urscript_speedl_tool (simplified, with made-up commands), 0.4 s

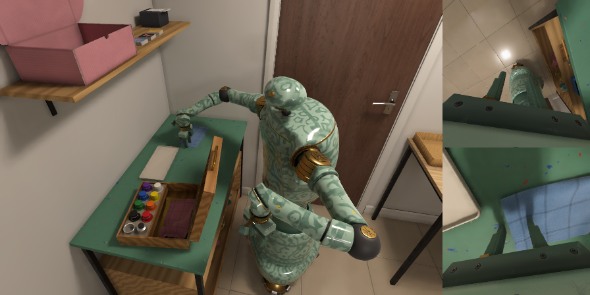R -234 955 1321, 3 100 8, 29 -9 95, 43. L 109 803 533, 0 100 0, -56 0 83, 41. Base. Camera 1750, -1 60 80, 100 2 0

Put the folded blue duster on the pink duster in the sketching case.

right: speedl(in_tool([0.001, -0.003, 0.010, 0.00, 0.00, 0.00]), a=5)
right: rq_move(156)
left: speedl(in_tool([0.000, 0.000, 0.000, 0.00, 0.00, 0.00]), a=5)
left: rq_move(159)
set_base([0.000, 0.000, 0.000])
